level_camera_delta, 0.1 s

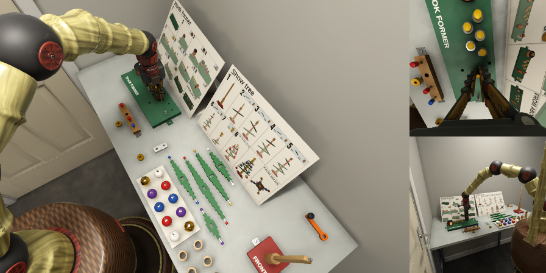R -195 824 622, 0 100 0, 89 0 45, 9. Base. Camera 877, 1 89 46, 100 -1 0

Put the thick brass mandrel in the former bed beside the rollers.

R500500500500500500515 B500500500
